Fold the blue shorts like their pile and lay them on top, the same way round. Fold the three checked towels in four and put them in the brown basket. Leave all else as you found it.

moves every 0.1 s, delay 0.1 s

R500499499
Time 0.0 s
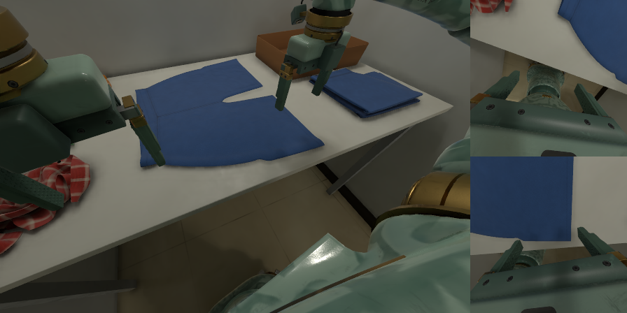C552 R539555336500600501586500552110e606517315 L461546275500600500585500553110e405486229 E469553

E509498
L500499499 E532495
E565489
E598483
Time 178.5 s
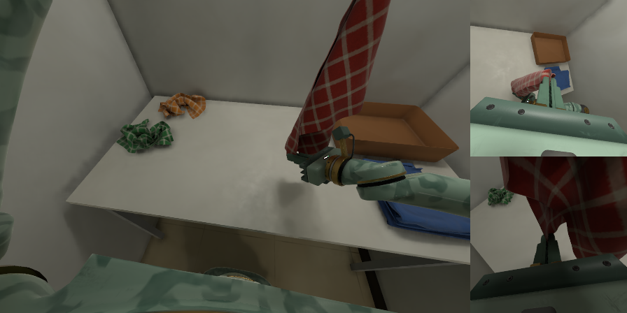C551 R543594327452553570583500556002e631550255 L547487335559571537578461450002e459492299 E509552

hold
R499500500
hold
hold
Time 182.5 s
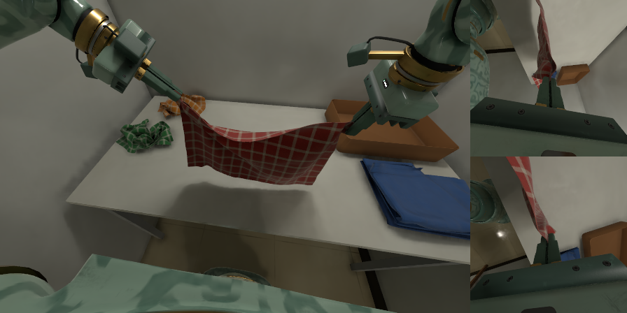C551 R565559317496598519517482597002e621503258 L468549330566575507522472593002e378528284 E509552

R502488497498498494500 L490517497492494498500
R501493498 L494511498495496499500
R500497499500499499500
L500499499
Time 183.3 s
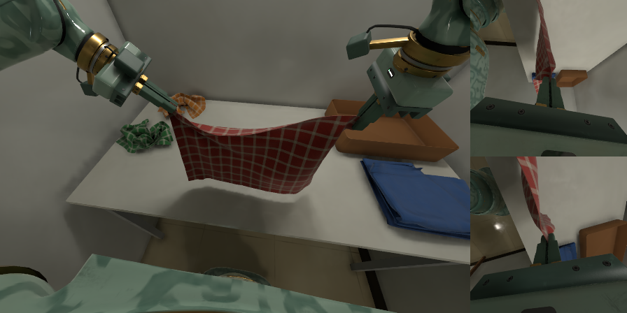C551 R565555316502598517513483598002e618498259 L465555329568574504515480597002e375531280 E509552

E473491
E462487
E467489
L500500500500500499500
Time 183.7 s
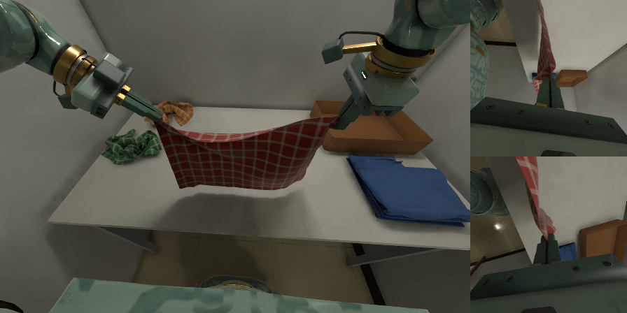C549 R556555322500598517502483598002e615499270 L455555324567574511505480598002e371532266 E503550

hold
hold
hold
hold
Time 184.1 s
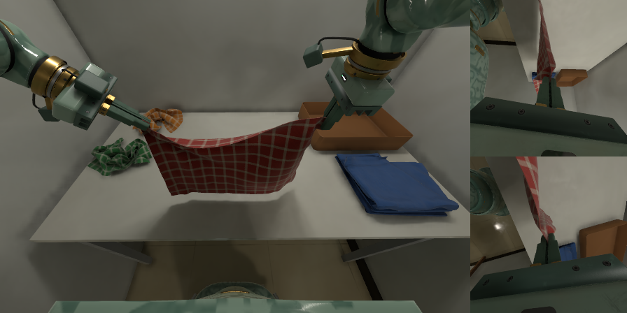C548 R552556324499598517498483598002e613499276 L450556322567573515500480598002e369533259 E500549

hold
hold
hold
hold
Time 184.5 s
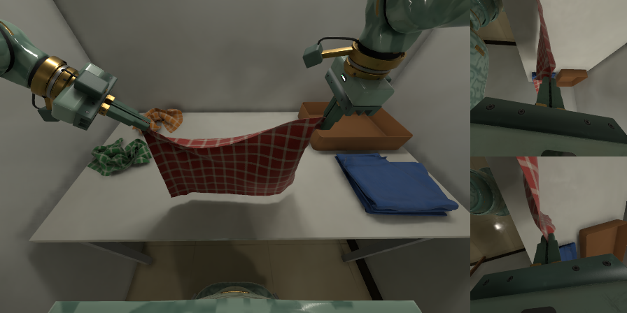C548 R552556324499598517498483598002e613499276 L450556322567573515500480598002e369533259 E500549

hold
hold
hold
hold
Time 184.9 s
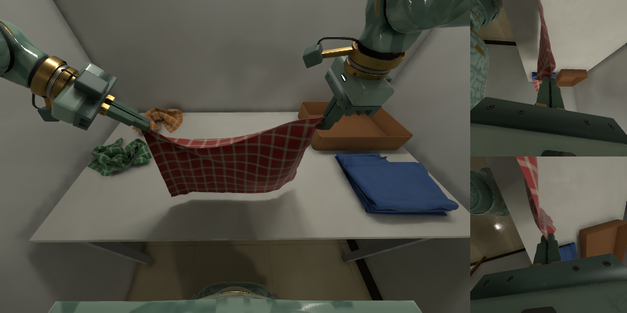C548 R552556324499598517498483598002e613499276 L450556322567573515500480598002e369533259 E500549

hold
hold
hold
hold
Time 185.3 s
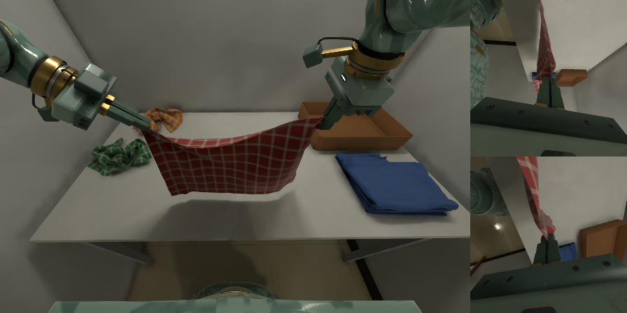C548 R552556324499598517498483598002e613499276 L450556322567573515500480598002e369533259 E500549

hold
hold
hold
hold
hold
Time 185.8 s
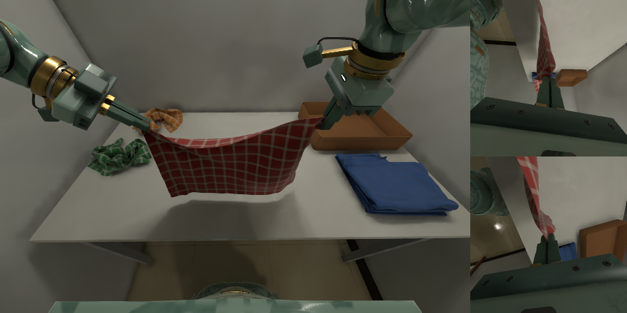C548 R552556324499598517498483598002e613499276 L450556322567573515500480598002e369533259 E500549

hold
hold
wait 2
R503502497 L498502497
R506505495 L496504494
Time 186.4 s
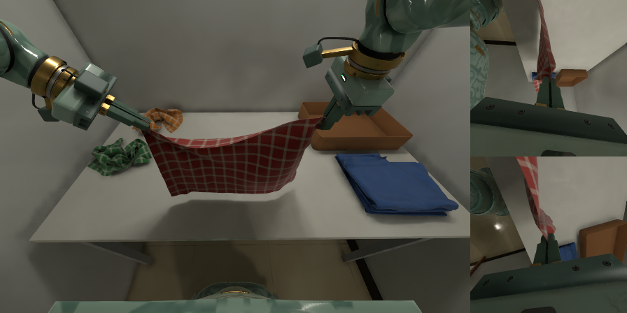C548 R552556324499598517498483598002e613499276 L450556322567573515500480598002e369533259 E500549

R507506494 L494505493
R506505494 L495505494
L497503496
hold
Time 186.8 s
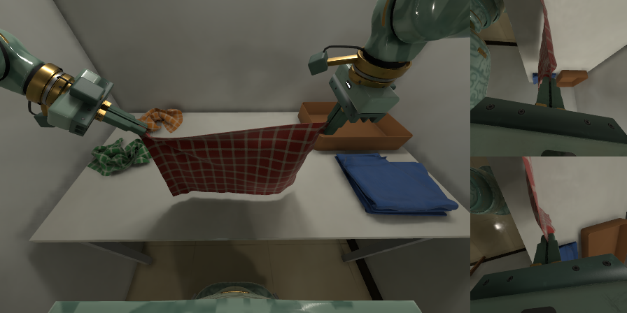C548 R554558322499598518498482598002e616501274 L448558320567573515500480598002e368534256 E500549

R500500499
hold
hold
hold
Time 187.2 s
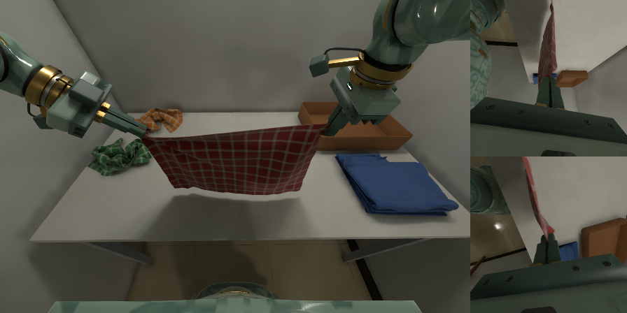C548 R555558322499598517498483598002e616502274 L448558319567573515500480598002e368534256 E500549

hold
hold
hold
hold
